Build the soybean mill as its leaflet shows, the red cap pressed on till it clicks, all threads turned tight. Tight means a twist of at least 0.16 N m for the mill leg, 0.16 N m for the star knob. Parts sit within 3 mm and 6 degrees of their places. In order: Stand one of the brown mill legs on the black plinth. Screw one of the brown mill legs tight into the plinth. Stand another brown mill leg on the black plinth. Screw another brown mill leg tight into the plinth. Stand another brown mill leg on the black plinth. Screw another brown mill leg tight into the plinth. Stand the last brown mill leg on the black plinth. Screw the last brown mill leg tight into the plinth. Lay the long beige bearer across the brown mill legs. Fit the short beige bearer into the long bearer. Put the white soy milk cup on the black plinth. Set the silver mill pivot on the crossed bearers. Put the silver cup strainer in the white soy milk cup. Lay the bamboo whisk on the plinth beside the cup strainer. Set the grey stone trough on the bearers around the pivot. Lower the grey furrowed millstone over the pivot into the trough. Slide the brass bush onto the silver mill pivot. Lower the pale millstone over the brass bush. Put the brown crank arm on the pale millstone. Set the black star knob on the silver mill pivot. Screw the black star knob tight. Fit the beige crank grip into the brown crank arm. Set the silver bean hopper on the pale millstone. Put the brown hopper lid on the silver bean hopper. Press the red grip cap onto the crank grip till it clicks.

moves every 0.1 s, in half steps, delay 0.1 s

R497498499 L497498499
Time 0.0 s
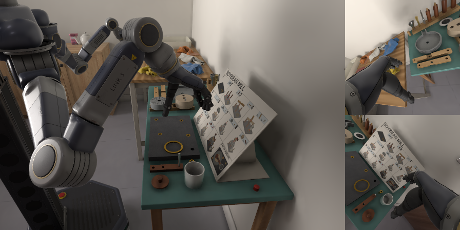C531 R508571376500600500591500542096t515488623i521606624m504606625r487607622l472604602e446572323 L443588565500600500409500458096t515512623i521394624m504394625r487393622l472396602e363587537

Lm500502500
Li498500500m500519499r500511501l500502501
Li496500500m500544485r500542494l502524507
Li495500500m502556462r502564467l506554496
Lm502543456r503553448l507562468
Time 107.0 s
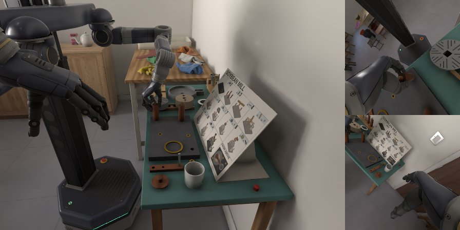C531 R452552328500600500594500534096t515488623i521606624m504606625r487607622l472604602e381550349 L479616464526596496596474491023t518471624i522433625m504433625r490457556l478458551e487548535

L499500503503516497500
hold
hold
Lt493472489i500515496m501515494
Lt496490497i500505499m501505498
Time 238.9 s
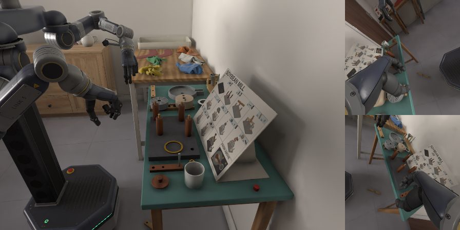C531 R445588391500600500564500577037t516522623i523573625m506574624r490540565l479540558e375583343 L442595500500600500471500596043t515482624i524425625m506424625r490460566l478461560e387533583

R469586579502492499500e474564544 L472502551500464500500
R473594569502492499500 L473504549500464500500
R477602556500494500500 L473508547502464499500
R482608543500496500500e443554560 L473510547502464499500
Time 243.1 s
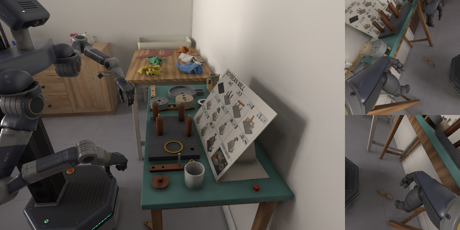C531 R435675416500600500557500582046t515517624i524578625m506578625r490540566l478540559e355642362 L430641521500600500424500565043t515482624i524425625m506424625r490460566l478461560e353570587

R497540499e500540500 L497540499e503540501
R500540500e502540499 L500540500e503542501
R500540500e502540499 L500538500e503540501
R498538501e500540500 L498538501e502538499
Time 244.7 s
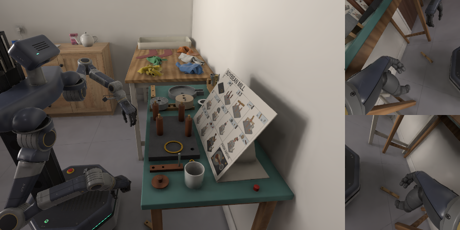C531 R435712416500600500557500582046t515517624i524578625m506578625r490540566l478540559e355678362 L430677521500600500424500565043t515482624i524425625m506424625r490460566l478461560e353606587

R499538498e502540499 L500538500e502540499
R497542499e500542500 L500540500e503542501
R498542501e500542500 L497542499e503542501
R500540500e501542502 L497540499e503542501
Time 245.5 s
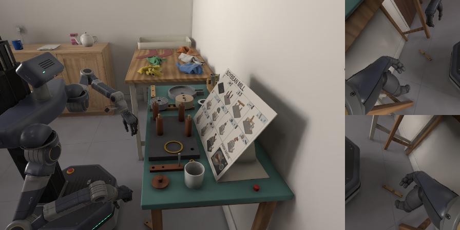C531 R435729416500600500557500582046t515517624i524578625m506578625r490540566l478540559e355696362 L430695521500600500424500565043t515482624i524425625m506424625r490460566l478461560e353624587

R497524499e504536498 L499524498e499532498
R500518500e504526498 L500518500e500524500
R500512500e502514499 L498512501e500514500
L498506501
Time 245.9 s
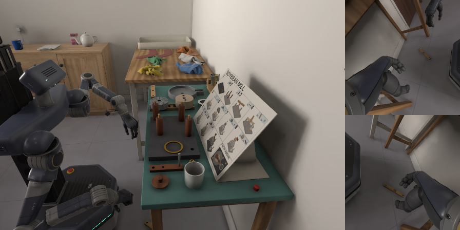C531 R435735416500600500557500582046t515517624i524578625m506578625r490540566l478540559e356703362 L430700521500600500424500565043t515482624i524425625m506424625r490460566l478461560e353631586

hold
hold
R500502500
hold
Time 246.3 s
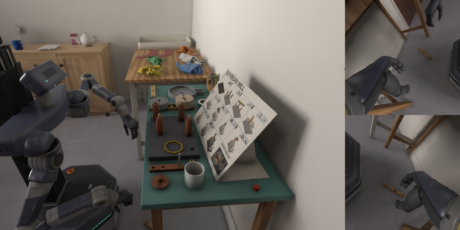C531 R435736416500600500557500582046t515517624i524578625m506578625r490540566l478540559e355704362 L430701521500600500424500565043t515482624i524425625m506424625r490460566l478461560e352631586

hold
R498506501e500506500 L499506498e504506500
R498520501e500520500 L499520498e504520500
R499536498e500534500 L500536500e503536501
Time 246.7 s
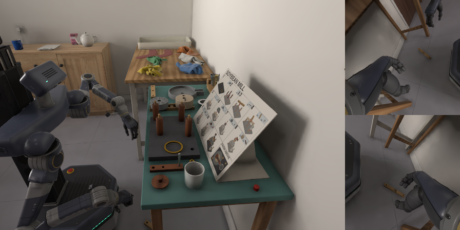C531 R435737416500600500557500582046t515517624i524578625m506578625r490540566l478540559e355704362 L430702521500600500424500565043t515482624i524425625m506424625r490460566l478461560e353632586

R499548498e498542501 L500548500e503546501
R500550500e496544502 L498550501e503548501
R500544500e499542503 L498544501e503542501
R498540501e500540500 L498538501e502538499
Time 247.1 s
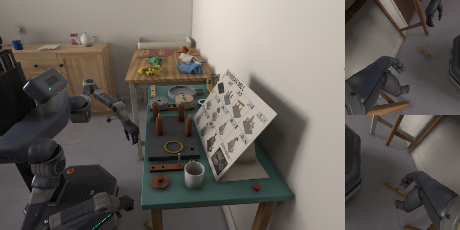C531 R435748416500600500557500582046t515517624i524578625m506578625r490540566l478540559e355713362 L430713521500600500424500565043t515482624i524425625m506424625r490460566l478461560e353641587

R498538501e502540499 L499536498e502538499
R499528498e505540498 L499528498e499536498
R499512498e505526498 L498514501e497522499
R500502500e502508499 L498502501
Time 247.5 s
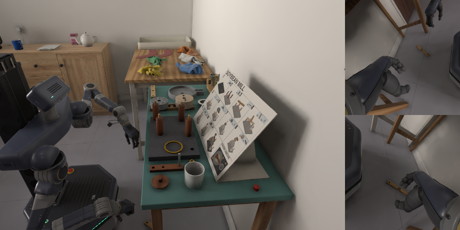C531 R435754416500600500557500582046t515517624i524578625m506578625r490540566l478540559e355722362 L430720521500600500424500565043t515482624i524425625m506424625r490460566l478461560e353649587

hold
hold
hold
R500518500e500490489
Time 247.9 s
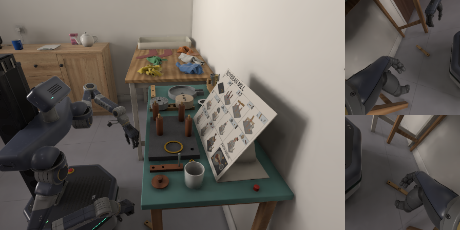C531 R435755416500600500557500582046t515517624i524578625m506578625r490540566l478540559e355723362 L430720521500600500424500565043t515482624i524425625m506424625r490460566l478461560e352650586

R503538501e501480478
R510560507e512478473
R518574512e529480472
R534580518e548494485
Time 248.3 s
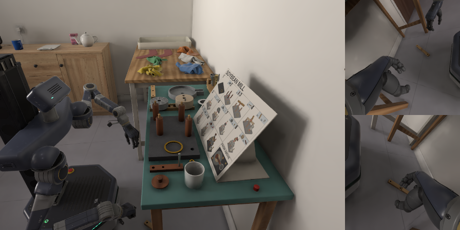C531 R437765417500600500557501582046t515517624i524578625m506578625r490540566l478540559e357720358 L430720521500600500424500565043t515482624i524425625m506424625r490460566l478461560e353650586

R551580526502498499500
R563572534
R574562540e565542553
R578556542e571538556
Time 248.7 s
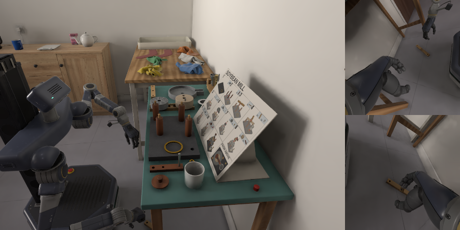C531 R449782423499600500557500583046t515517624i524578625m506578625r490540566l478540559e369722359 L430720521500600500424500565043t515482624i524425625m506424625r490460566l478461560e352650586

R577554545e578522549
R575560541e581510541
R567566538
R551568528
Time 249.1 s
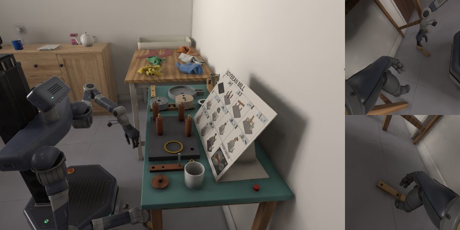C531 R465795432499600500556501583046t515517624i524578625m506578625r490540566l478540559e387727370 L430720521500600500424500565043t515482624i524425625m506424625r490460566l478461560e353650586

R534564518501500497500
R519556509
R507546506
R502532504
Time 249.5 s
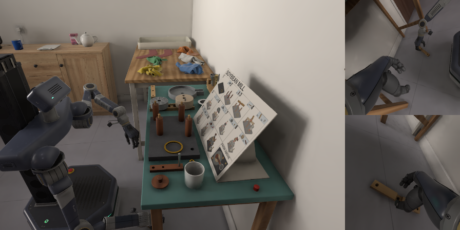C531 R472807436499600500556501583046t515517624i524578625m506578625r490540566l478540559e397728378 L430720521500600500424500565043t515482624i524425625m506424625r490460566l478461560e352650586

R501520502
R500510500
R500504500
R500502500
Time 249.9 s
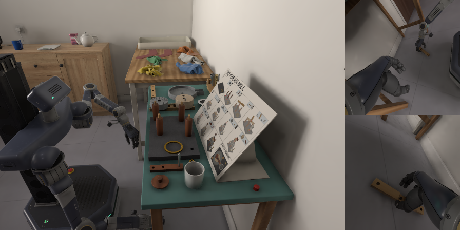C531 R472813436500600500556500583046t515517624i524578625m506578625r490540566l478540559e398729381 L430720521500600500424500565043t515482624i524425625m506424625r490460566l478461560e352650586

hold
hold
hold
R499508498t500501500i500499500m500499500
R499518498
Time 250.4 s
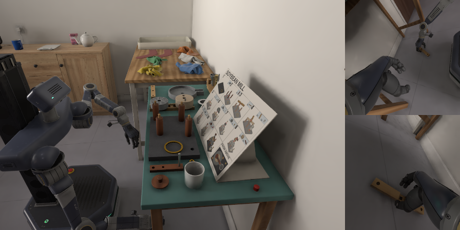C531 R472813436500600500556500583046t515517624i524578625m506578625r490540566l478540559e398729381 L430720521500600500424500565043t515482624i524425625m506424625r490460566l478461560e352650586

R498528501
R500532500
R500526500
R500518500
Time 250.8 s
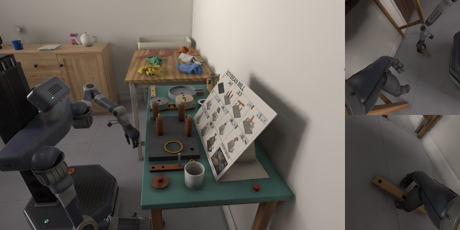C531 R472819436500600500556500583044t515517624i524577625m506577625r490540566l478540559e400729384 L430720521500600500424500565043t515482624i524425625m506424625r490460566l478461560e352650586

R500510500
R500504500
hold
hold
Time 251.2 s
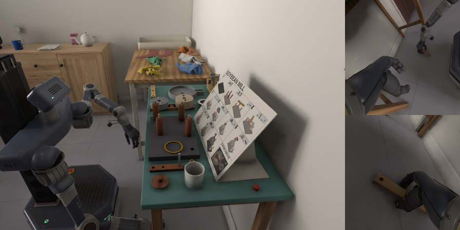C531 R472822436500600500556500583044t515517624i524577625m506577625r490540566l478540559e401730386 L430720521500600500424500565043t515482624i524425625m506424625r490460566l478461560e352650586

Rt500504500i500496500m500496500
Rt500511500i500488500m500488500
Rt500511500i500488500
Rt500510500i500490500m500490500
Rt500503499i500499499m500499499r500500499
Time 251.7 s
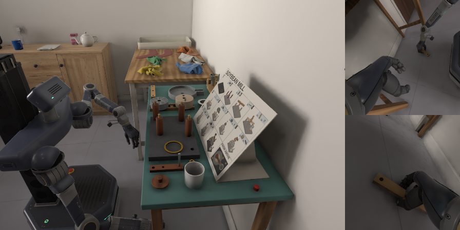C531 R472822436500600500556500583027t515526624i524568625m506568625r490540566l478540559e401730386 L430720521500600500424500565043t515482624i524425625m506424625r490460566l478461560e352650586

Rt501511496i499496498m500496497r500500497l501500498
Rt502520493i499492497m500493496
Rt502520494m500491497r500500497l501500497
Ri499489497m500490497r500500497
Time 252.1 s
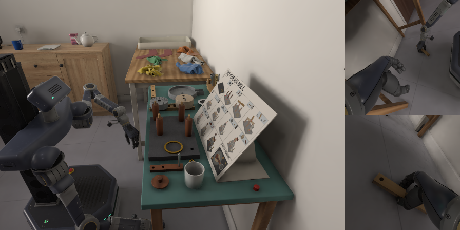C531 R472822436500600500556500583023t515528623i524567625m506567624r490540564l479540558e401730386 L430720521500600500424500565043t515482624i524425625m506424625r490460566l478461560e352650586

R500496500l501500498
R500492500t501519494r500500497l500500498
R500484500l500500498
R498474501e498492481
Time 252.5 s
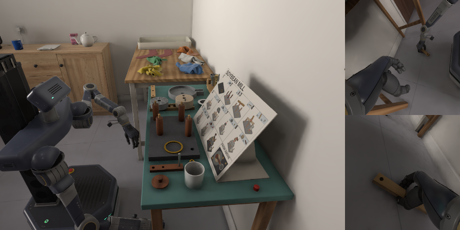C531 R472821436500600500556500583023t515528624i524566625m507566625r490540561l479540555e400730386 L430720521500600500424500565043t515482624i524425625m506424625r490460566l478461560e352650586

R498458501t502519494m499490496r500501497l500501498e495490469
R499440498
R498418496
R497402497r500501498l500501498
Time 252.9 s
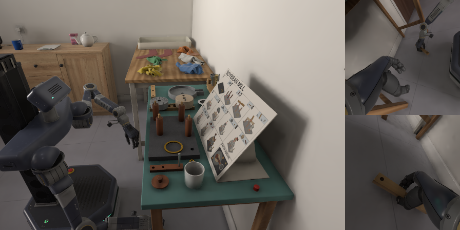C531 R472812436500600500556500583023t515528624i524566625m506566625r490541558l478541553e398728380 L430720521500600500424500565043t515482624i524425625m506424625r490460566l478461560e352650586

R492396497
R489396496e489480461
R486398493r499502499
R483398490
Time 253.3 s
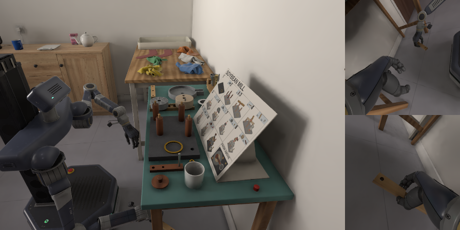C531 R471790435500600500557500582023t515528624i524566625m506566625r490541556l478542551e394725371 L430720521500600500424500565043t515482624i524425625m506424625r490460566l478461560e352650586

R477398488
R472400486e492478466
R465404480
R457408477
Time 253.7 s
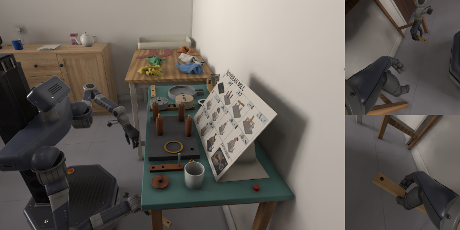C531 R466768432500600500557500582023t515528624i524566625m506566625r490543556l478542551e391721363 L430720521500600500424500565043t515482624i524425625m506424625r490460566l478461560e352650586

R449414472
R440422467
R432432464e452480466
R429438461e444478468
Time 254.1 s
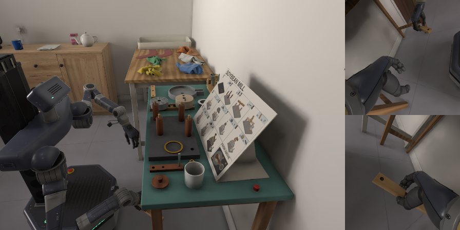C531 R454749426501600500557499582023t515528624i524566625m506566625r490543556l478542551e383718357 L430720521500600500424500565043t515482624i524425625m506424625r490460566l478461560e352650586

R426438460
R429436463
R441438469
R454442474
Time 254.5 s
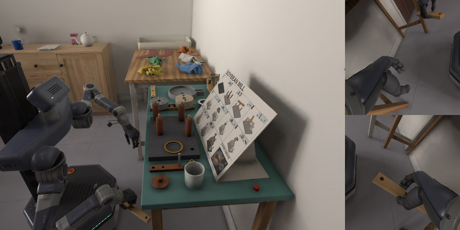C531 R439735418501600500557500582023t515528624i524566625m506566625r490543556l478542551e370713351 L430720521500600500424500565043t515482624i524425625m506424625r490460566l478461560e352650586

R469450483
R480458489
R490468493500498500500
R497478497
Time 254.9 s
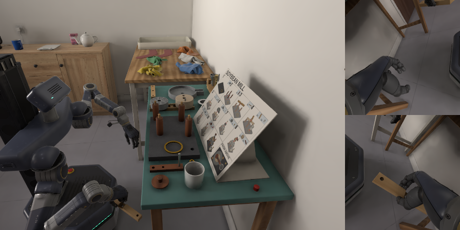C531 R431724414500600500557500582023t515528624i524566625m506566625r490543556l478542551e366709348 L430720521500600500424500565043t515482624i524425625m506424625r490460566l478461560e353650586

R500486500
R498492501
hold
hold
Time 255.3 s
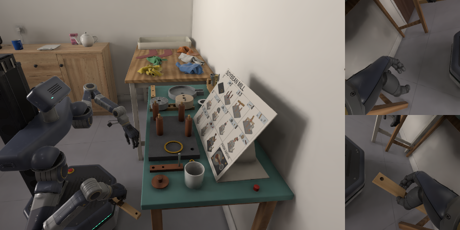C531 R431721413500600500556500583023t515528624i524566625m506566625r490543556l478542551e368708346 L430720521500600500424500565043t515482624i524425625m506424625r490460566l478461560e353650586

hold
R500498500 L500498500
R500492500 L500494500
R500486500e501482497 L500486500e503488501
R499480498e497474499 L498478501e503478501
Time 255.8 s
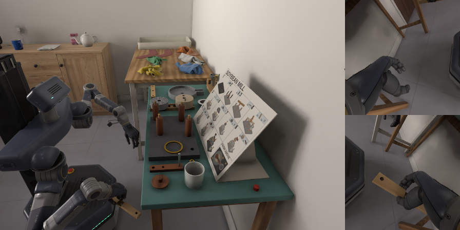C531 R431720413500600500556500583023t515528624i524566625m506566625r490543556l478542551e368707346 L430719521500600500424500565043t515482624i524425625m506424625r490460566l478461560e353650586

R499474498e498472501 L498474501e503472501
R500468500e500468500 L497470499e503470501
R498462501e502462499 L499462498e503464501
R498458501e504460498 L500456500e502460499
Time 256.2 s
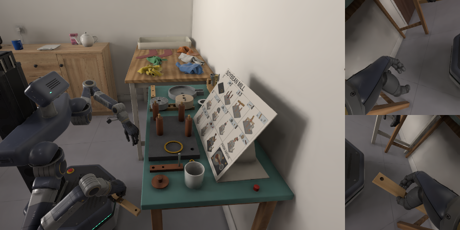C531 R431714413500600500556500583023t515528624i524566625m506566625r490543556l478542551e368701346 L430713521500600500424500565043t515482624i524425625m506424625r490460566l478461560e352644586

R500452500e507456497 L498452501e500460500
R500450500e507454497 L498452501e498458501
R498454501e504458498 L498456501e500458500
R497460499e500462500 L500460500e503460501
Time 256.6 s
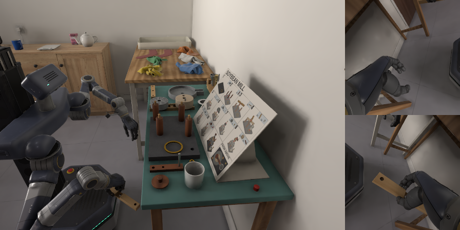C531 R431705413500600500556500583023t515528624i524566625m506566625r490543556l478542551e369691345 L430703521500600500424500565043t515482624i524425625m506424625r490460566l478461560e352635586

R499462498e500462500 L500460500e503464501
R500460500e502460499 L498460501e503462501
R500458500e503460501 L498460501e500460500
R497460499e501462502 L498462501e503460501
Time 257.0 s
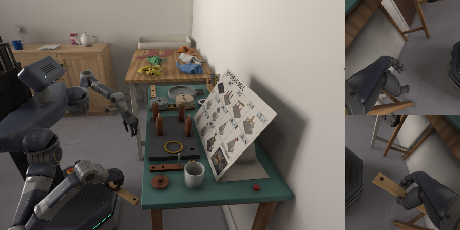C531 R431695413500600500556500583023t515528624i524566625m506566625r490543556l478542551e369682345 L430693521500600500424500565043t515482624i524425625m506424625r490460566l478461560e352626586

R497460499e500460500 L497460499e503462501
R500462500e500460500 L499460498e503462501
R500462500e500460500 L500462500e503462501
R498458501e502460499 L498460501e502460499
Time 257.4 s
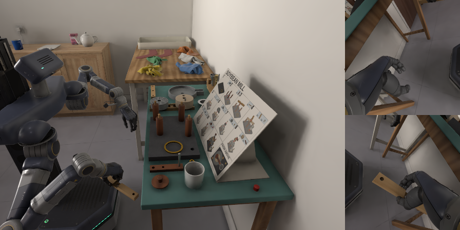C531 R431686413500600500556500583023t515528624i524566625m506566625r490543556l478542551e369674345 L430685521500600500424500565043t515482624i524425625m506424625r490460566l478461560e352617586

R498458501e502460499 L498458501e500460500
R499460498e503460501 L498460501e503462501
R499462498e500462500 L500460500e503462501
R498460501e502462499 L499460498e503462501
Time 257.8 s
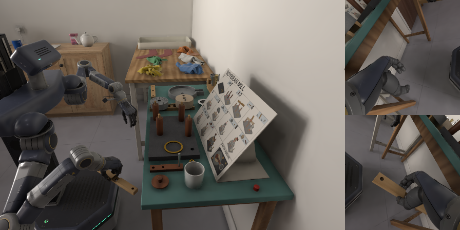C531 R431677413500600500556500583023t515528624i524566625m506566625r490543556l478542551e369665345 L430676521500600500424500565043t515482624i524425625m506424625r490460566l478461560e352609586

R498464501e501464502 L497464499e503464501
R498464501e501462502 L498464501e503462501
R499458498e502458499 L498458501e502460499
R499456498e504458498 L498458501e502460499
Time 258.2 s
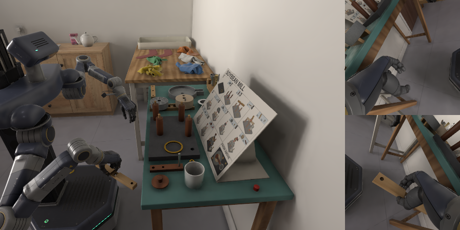C531 R431669413500600500556500583023t515528624i524566625m506566625r490543556l478542551e369657345 L430668521500600500424500565043t515482624i524425625m506424625r490460566l478461560e352600586

R498462501e501462502 L498464501e503464501
R498462501e501460502 L500460500e503462501
R497460499e500460500 L499458498e503460501
R499460498t503520494e502462499 L497460499e503462501
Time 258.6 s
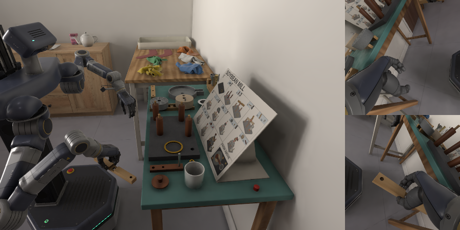C531 R431660413500600500556500583023t515528624i524566625m506566625r490543556l478542551e369648345 L430659521500600500424500565043t515482624i524425625m506424625r490460566l478461560e352592586

R500460500e503462501 L497462499e503462501
R498458501e503460501 L498460501e503460501
R498458501e502458499 L498458501e503460501
R497460499e500460500 L498460501e503460501
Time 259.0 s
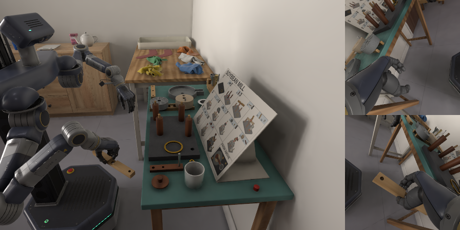C531 R431651413500600500556500583023t516528624i524566625m506566625r490543556l478542551e369639345 L430650521500600500424500565043t515482624i524425625m506424625r490460566l478461560e352583586

R497460499e500460500 L500460500e503462501
R498460501e502460499 L500460500e503462501
R500460500e502460499 L497460499e503462501
R499460498e503460501 L497460499e502460499
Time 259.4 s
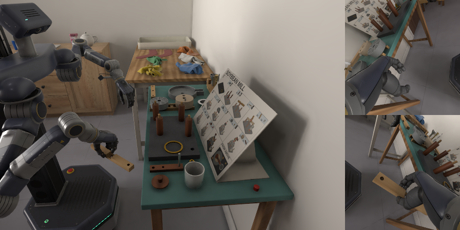C531 R431642413500600500556500583023t516528624i524566625m506566625r490543556l478542551e369630345 L430641521500600500424500565043t515482624i524425625m506424625r490460566l478461560e352574586

R497460499e501462502 L498462501e503460501
R498460501e502460499 L498460501e503460501
R498460501e502460499 L498460501e503462501
R499462498e500462500 L497460499e503462501
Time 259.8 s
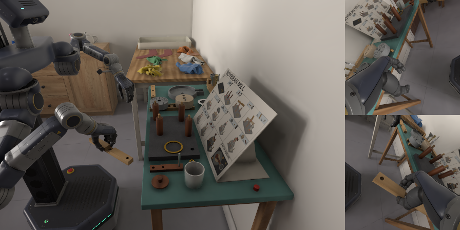C531 R431634413500600500556500583023t516528624i524566625m506566625r490543556l478542551e369622345 L430633521500600500424500565043t515482624i524425625m506424625r490460566l478461560e352565586

R499462498e500462500 L497462499e503462501
R498462501e503462501 L498462501e503462501
R498464501e501464502 L498464501e503464501
R498470501e495466504 L498470501e505466502
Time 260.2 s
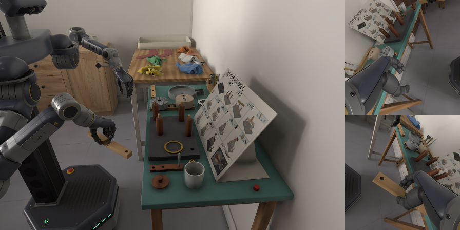C531 R431626413500600500556500583023t516528624i524566625m506566625r490543556l478542551e369613345 L430624521500600500424500565043t515482624i524425625m506424625r490460566l478461560e352557586

R497476499e495472502 L499478498e507472501
R497484499e498482501 L499484498e504482500
R500490500e503492501 L497490499e502492499
L498494501
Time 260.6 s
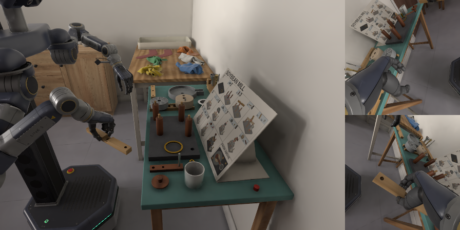C531 R431621413500600500556500583023t516528624i524566625m506566625r490543556l478542551e367607346 L430620521500600500424500565043t515482624i524425625m506424625r490460566l478461560e353551586

hold
R497498499
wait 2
R497494499t501519494 L497496499
R498486501e504486498 L497486499e503486501
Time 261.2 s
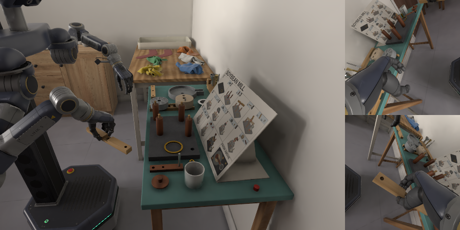C531 R431621413500600500556500583023t516528624i524566625m506566625r490543556l478542551e367607346 L430620521500600500424500565043t515482624i524425625m506424625r490460566l478461560e352550586

R498472501e502470499 L498470501e504470500
R497456499e504458498 L500456500e503460501
R497446499e509454496 L498448501e500458500
R498452501e507456497 L497452499e500460500
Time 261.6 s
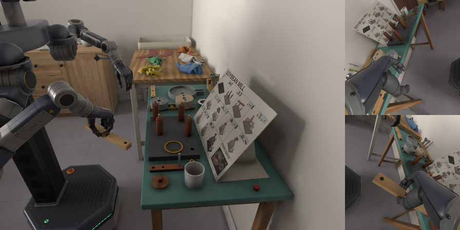C531 R431615413500600500556500583023t516528624i524566625m506566625r490543556l478542551e368601346 L430614521500600500424500565043t515482624i524425625m506424625r490460566l478461560e352545586

R498458501e504458498 L497458499e502460499
R499462498e502462499 L498462501e503462501
R499464498e501464502 L498464501e503464501
R497464499e501464502 L498464501e503464501
